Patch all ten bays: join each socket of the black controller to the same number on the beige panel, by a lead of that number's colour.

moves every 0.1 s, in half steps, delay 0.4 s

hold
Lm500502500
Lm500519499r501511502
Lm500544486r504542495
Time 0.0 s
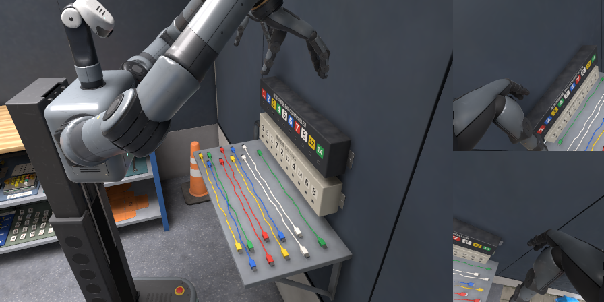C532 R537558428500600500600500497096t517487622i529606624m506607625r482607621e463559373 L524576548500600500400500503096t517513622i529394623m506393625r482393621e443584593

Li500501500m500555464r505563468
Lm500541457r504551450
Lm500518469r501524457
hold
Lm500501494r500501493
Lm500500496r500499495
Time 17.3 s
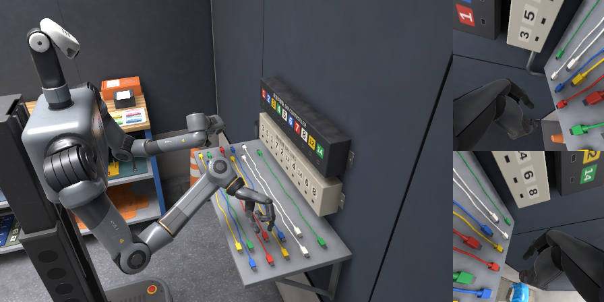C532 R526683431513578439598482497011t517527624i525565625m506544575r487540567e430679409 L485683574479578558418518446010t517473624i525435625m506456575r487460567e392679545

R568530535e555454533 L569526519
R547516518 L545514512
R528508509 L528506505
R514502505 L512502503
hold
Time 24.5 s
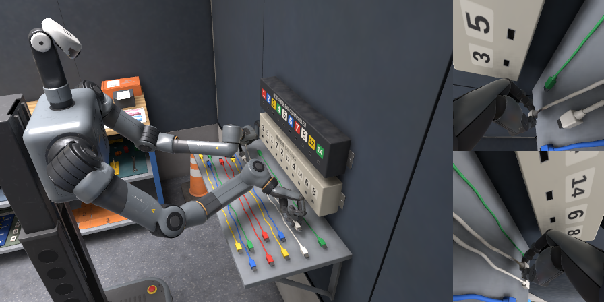C532 R553698454519578441598481505002t513533624i524557626m506544570r487540562e451667422 L517699580485580558414519453001t515467623i525441625m506456568r487460560e414669544

R465434570502450500500t505518495i499482493m500500497 L486470461498548500500
R468438577504448500500t505519494i499482492m500501498 L490468463496548500500
R470440579504448498500r500501499 L496466464496548498500
R474442577504450498500 L500466466496548498500
R476442579504450500500 L504466466496548498500
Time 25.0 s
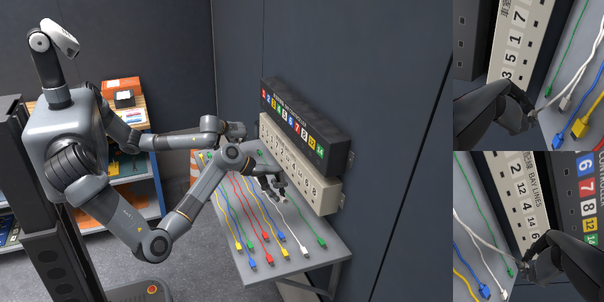C532 R539675462543579456586479547002t513532624i524556626m506544566r487541558e444671407 L511688569514580558402521494002t515467623i525441625m506456564r487459557e395675552

R476442579504450500500 L508468466496548498500
R476442579504450500500 L511468469498548498500
R478442579504450500500 L519472469498548500500
R492442584504450500500 L533484472496548500500
R510446587504454500500 L549498480496548500500
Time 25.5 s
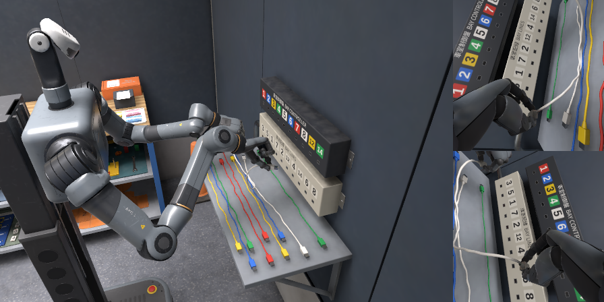C532 R532659484558580483555477580002t512533624i524556626m506545564r487542557e449668407 L510679559539581544410523538002t516467623i525441625m506455564r487458557e388671563

R535462572502468500500 L558518495496534500500
R554480551502482500500 L560532507496516500500
R549494528 L544532508498506500500t506484495r500499500
R533500512 L526520505
R516500501t506516496i498484494r500501499 L510508502
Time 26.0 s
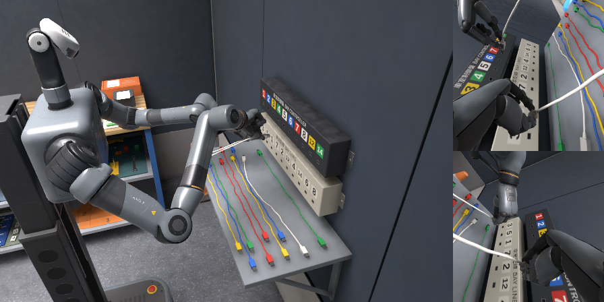C532 R528644508560579513513475596002t512533624i524556626m506545564r487542557e461657413 L518674549555581521436524573002t516467623i525441625m506455564r487458557e393658576

Rt506511497i499488496 L502502502
Rt506509498i499490497
Ri499489496r500500501
Rt504510498
R500500500m500499501
